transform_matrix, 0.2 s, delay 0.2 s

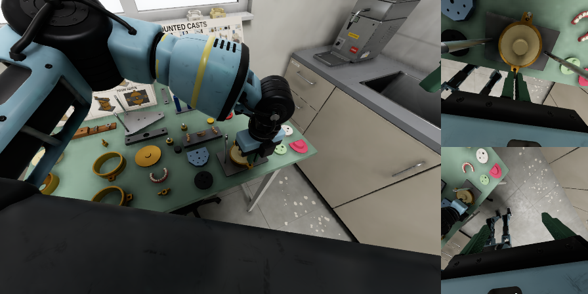R 395 -308 1233, 0 0 -100, 0 -100 0, 110. L 415 -53 958, 0 1 -100, 50 -87 0, 6. Base. Head 8 54. Camera 169 10 1340, 58 8 -81, 14 -99 0
right matrix: 1.000 0.000 0.001 0.395 0.000 -1.000 0.002 -0.308 0.001 -0.002 -1.000 1.233; gripper: 0.110
left matrix: 0.868 0.496 0.001 0.415 0.496 -0.868 0.005 -0.053 0.003 -0.004 -1.000 0.958; gripper: 0.006
base: 0.000 0.000 0.000
head: 0.141 0.941

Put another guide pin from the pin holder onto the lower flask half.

left matrix: 0.864 0.503 -0.007 0.416 0.503 -0.864 -0.005 -0.053 -0.008 0.001 -1.000 0.945; gripper: 0.000
head: 0.138 0.940
